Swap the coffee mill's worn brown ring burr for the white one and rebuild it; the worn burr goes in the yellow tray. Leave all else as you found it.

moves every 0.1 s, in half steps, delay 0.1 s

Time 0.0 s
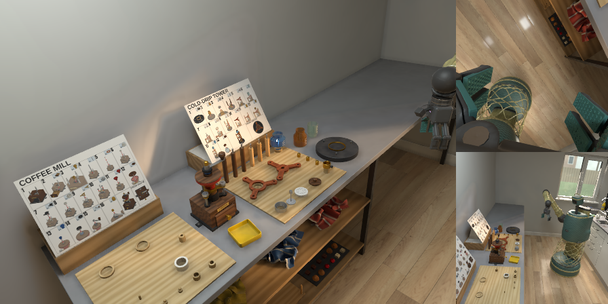C531 R670673517500600500517500599112e763604593

hold
R500498498
R500492498e500492500
R500482500e500482500
R500474500e500472500
R502466500e500466500
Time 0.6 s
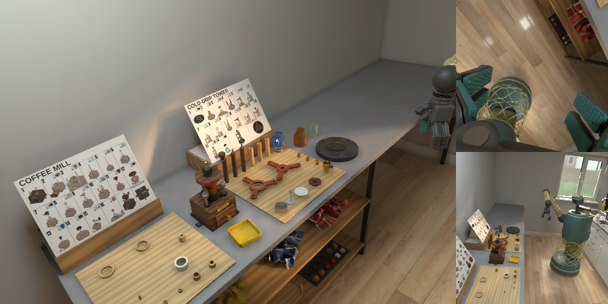C531 R669671517500600499517500599112e763602592

R500460498e500460500
R500452498e500456500
R500446498e502454498
R500448500e502456498
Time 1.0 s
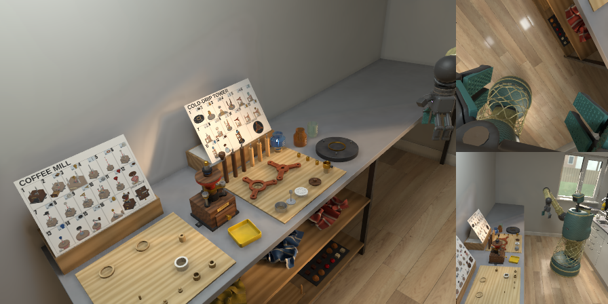C531 R669663517500600499517501599112e763594592

R502456500e502458500
R502460500e500460500
R500462500e500460500
R500460498e500460500
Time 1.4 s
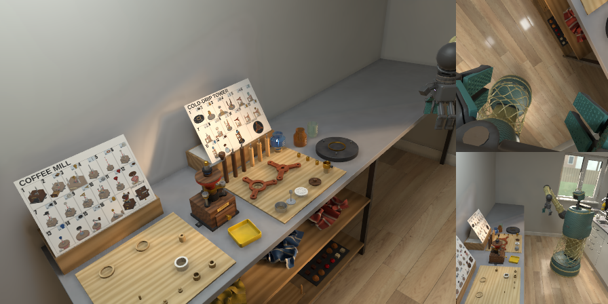C531 R670653517500600499517500599112e764584592

R500460498e498460500
R500458498e500458500
R500460500e500458500
R500458500e500458500
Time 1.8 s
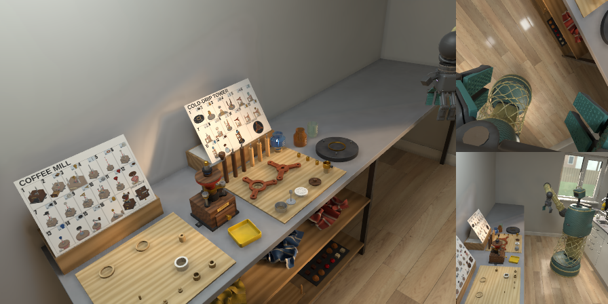C531 R669644517500600499517500599112e764576592

R500458500e500458500
R500456498e500458500
R502458498e500458500
R502460498e500458500
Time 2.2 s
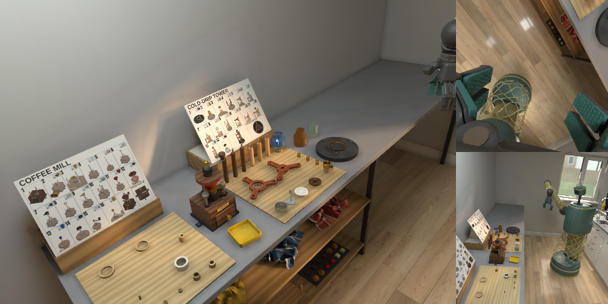C531 R669635517500600499517501599112e764567592

R500458500e500458500
R500458500e500458500
R500458500e500458500
R500458498e500458500
